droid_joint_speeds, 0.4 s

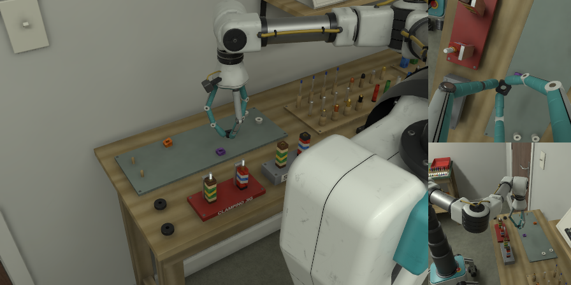R joints 74 54 -82 109 81 -89 74, 545 -266 98, -4 1 -100, 94 -33 -4, 17, tips 0 -9 199, 15 8 200, -16 9 200. Torso joints 419. Camera -102 308 748, 61 -49 -62, -63 -78 -1

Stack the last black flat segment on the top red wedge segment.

[-0.06, 0.14, 0.01, 0.58, -0.05, -0.06, 0.13, 0.99, 0.000, 0.000, 0.000, 0.000, 0.000, 0.000, 0.000, 0.000, 0.000, 0.000]
